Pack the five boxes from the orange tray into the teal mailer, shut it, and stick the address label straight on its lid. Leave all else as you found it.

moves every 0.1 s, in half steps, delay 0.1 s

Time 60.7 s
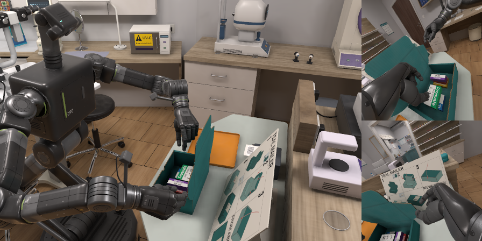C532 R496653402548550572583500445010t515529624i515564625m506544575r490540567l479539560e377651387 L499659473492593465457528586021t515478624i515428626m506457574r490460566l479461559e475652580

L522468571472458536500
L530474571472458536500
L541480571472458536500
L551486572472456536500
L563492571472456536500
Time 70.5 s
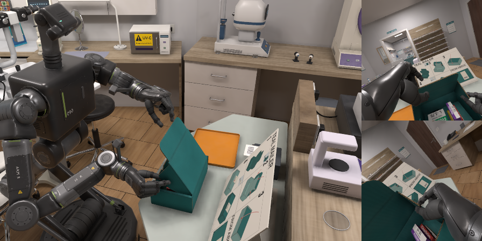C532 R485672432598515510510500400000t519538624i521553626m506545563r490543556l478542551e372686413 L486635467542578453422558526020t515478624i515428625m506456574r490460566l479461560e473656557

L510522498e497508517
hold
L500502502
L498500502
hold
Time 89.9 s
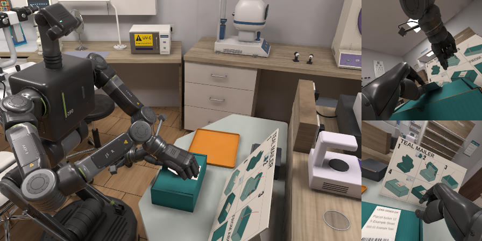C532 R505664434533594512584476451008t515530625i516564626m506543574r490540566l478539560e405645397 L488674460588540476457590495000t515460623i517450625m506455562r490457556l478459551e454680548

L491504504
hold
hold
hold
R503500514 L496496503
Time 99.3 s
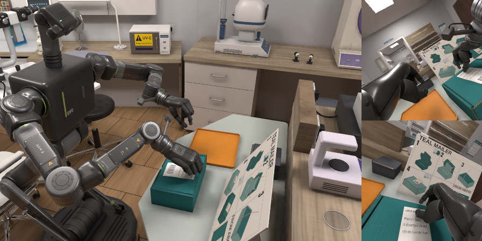C532 R510677452533593512584476452007t515532624i516564626m506543574r490540566l478539560e414652407 L505659503549575456435565539006t515468624i516439625m507456574r490460566l479460559e462650612

R459504510
R457504510
R457506509t498492501 L498498498
R457506510t497493501
R457506510
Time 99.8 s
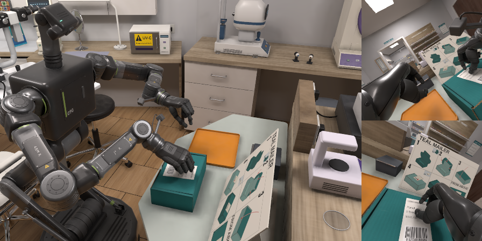C532 R502677455534593512584476452008t517531624i516564626m506543574r490540566l478539560e410654405 L505658503549575456435565539006t515468624i516439625m507456574r490460566l479460559e462650612

R459506508t497493501
R457506509
R457506509t497494501
R463506509
R471504506t497494501
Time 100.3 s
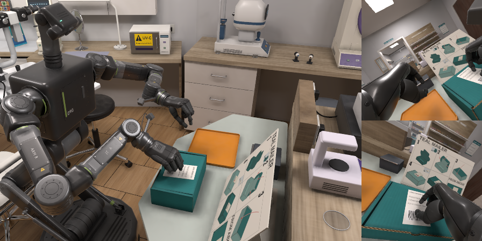C532 R491677457534593512584476452009t516530624i516564626m506543574r490540566l478539560e405656403 L505659503549575456435565539006t515468624i516439625m507456574r490460566l479460559e462650612

R480504504t497494501
hold
R494504501
hold
R496504501500500500500
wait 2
R496490499t497491501i499503499 Lt500504500i500495500
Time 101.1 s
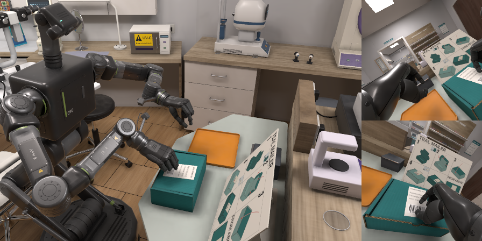C532 R489677458534593512584476452008t515530624i516564626m506543574r490540566l478539560e405657402 L505659503549575456435565539006t515468624i516439625m507456574r490460566l479460559e462650612

R495474495t497484501i499508500 Lt500510500i500490500
R490446480t498478500i499514500 Lt500514500i500485500
R481428457t502490499i500513500 Lt500513500i500487500
R472426430t503498499e460452451
R466436411t502503500e438452443
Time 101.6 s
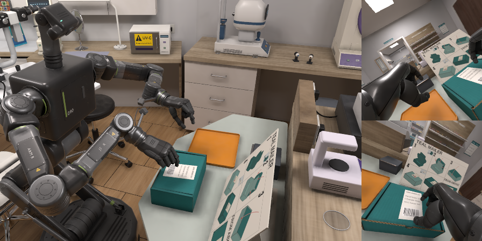C532 R486667453534593512584476452035t513511624i515578625m506543574r490540566l478539560e401650397 L505659503549575456435565539028t515483624i516423625m507456574r490460566l479460559e462650612

R464442399e421454442
R461444398e414456448
R462442399e414454456
R465444405
R473456424
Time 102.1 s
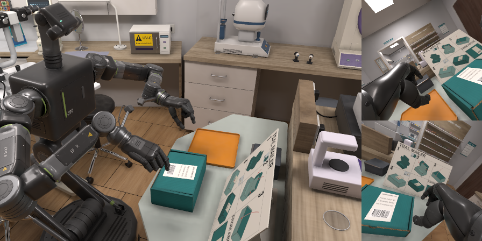C532 R477653428534593512584476452033t515514625i515580625m506543574r490540566l478539560e381639385 L505658503549575456435565539031t515485624i516421625m507456574r490460566l479460559e462650612

R479470447
R489484474
hold
R498498500
hold
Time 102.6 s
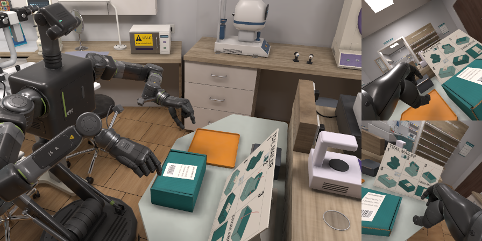C532 R474648419534593512584476452033t515514625i515580625m506543574r490540566l478539560e375636383 L505659503549575456435565539031t515485624i516421625m507456574r490460566l479460559e462650612

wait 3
L498496502
hold
hold
L498498502
hold
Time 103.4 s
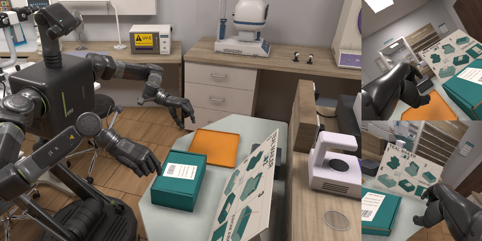C532 R474648419534593512584476452033t515514625i515580625m506543574r490540566l478539560e375636383 L505658503549575456435565539031t515485624i516421625m507456574r490460566l479460559e462650612

hold
hold
hold
hold
hold
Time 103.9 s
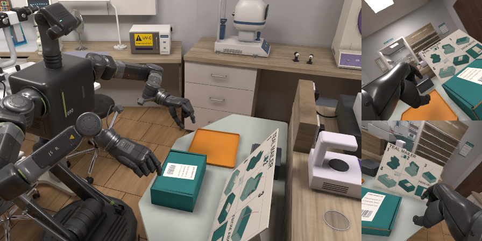C532 R474648419534593512584476452033t515514625i515580625m506543574r490540566l478539560e375636383 L505658503549575456435565539031t515485624i516421625m507456574r490460566l479460559e462650613

done
